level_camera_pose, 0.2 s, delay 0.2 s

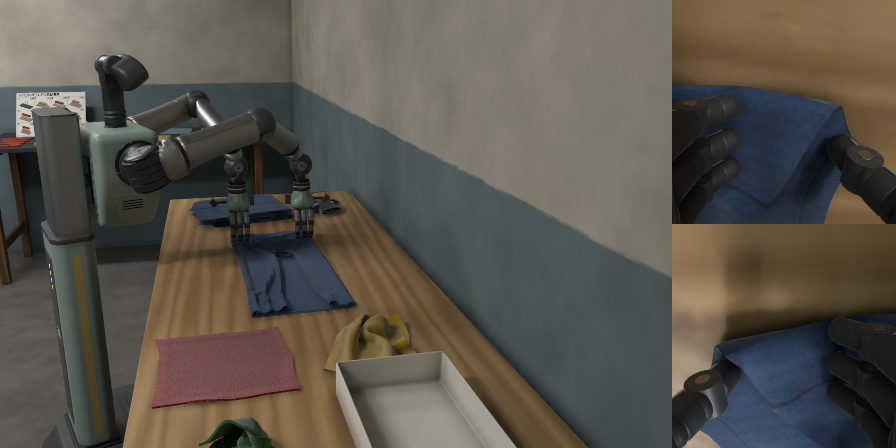R -119 655 2072, 0 100 -5, 20 -5 -98, 55, tips 0 -37 145, 23 36 147, 0 35 146, -23 35 146. L -331 654 2038, 1 100 -5, -21 5 98, 55, tips 0 37 145, 23 -36 147, 0 -35 147, -23 -36 146. Base. Camera 674, 0 29 96, 100 0 0
R470664768500600495520495402055t500500500i500500500m500500500r500500500 L417664759501600495479505598055t500500500i500500500m500500500r500500500 B500500500

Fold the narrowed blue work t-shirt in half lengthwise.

R470664768500600495520495402043t500510498i500495500m500495500r500495499 L417664759501600495480505598043t500490498i500505500m500505500r500505500
